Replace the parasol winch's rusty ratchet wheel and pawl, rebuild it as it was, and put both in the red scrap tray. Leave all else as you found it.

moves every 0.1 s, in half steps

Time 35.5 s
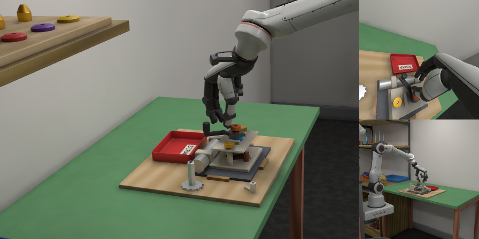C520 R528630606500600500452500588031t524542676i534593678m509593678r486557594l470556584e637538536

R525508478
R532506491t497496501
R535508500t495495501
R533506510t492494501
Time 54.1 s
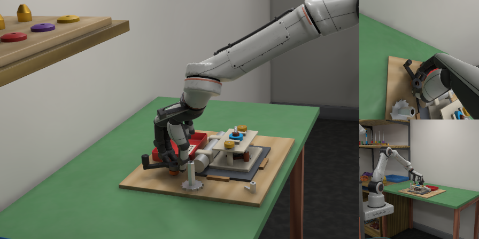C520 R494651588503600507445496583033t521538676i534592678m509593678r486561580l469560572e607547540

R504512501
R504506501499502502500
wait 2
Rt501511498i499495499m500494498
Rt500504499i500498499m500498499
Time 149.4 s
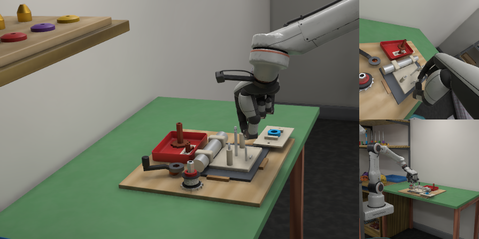C520 R542636589498600502494498600000t525551654i526581657m509564590r486560580l469559572e644537532

R501534532505528497500
R500528513504514499500
R501514502502506501500
hold
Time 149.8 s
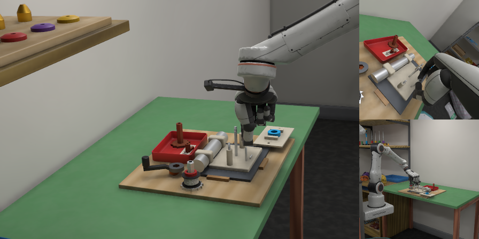C520 R542642593499600504508496600001t525551654i526581656m509565589r485561579l469559572e636538534

hold
R502500499
hold
hold
hold
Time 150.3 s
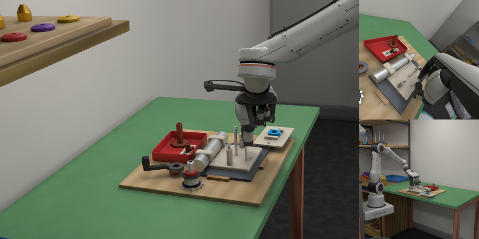C520 R542642593499600504508496600001t525551654i526581656m509565589r485561579l469559572e636538534

R502502501
R502504501501500498500
R502506501
R502506501
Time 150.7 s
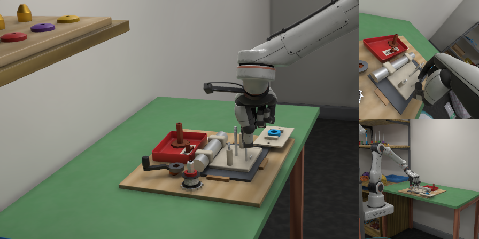C520 R542644593500600504508496600001t525551654i526581656m509565589r485561579l469559572e636538534

R502506499
R502506501
R502506501
hold
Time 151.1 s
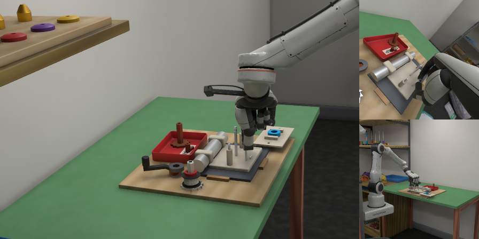C520 R542645593500600504508496600001t525551654i526581656m509565589r485561579l469559572e635538534

R502500501
hold
hold
R502508501
R502518501
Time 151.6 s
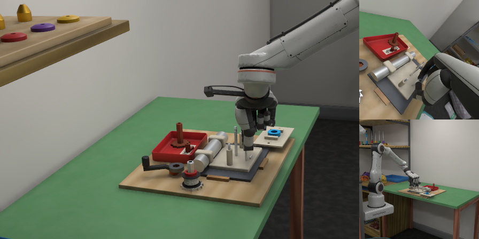C520 R542646593500600504508496600001t525551654i526581656m509565589r485561579l469559572e635538534

R502522501
R502522501
R502524501
R502522501
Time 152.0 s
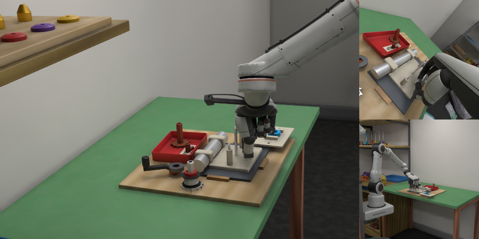C520 R542651593500600504508496600001t525551654i526580656m509565589r485561579l469559572e632539535

R502518501
R502510501
R502504501
hold
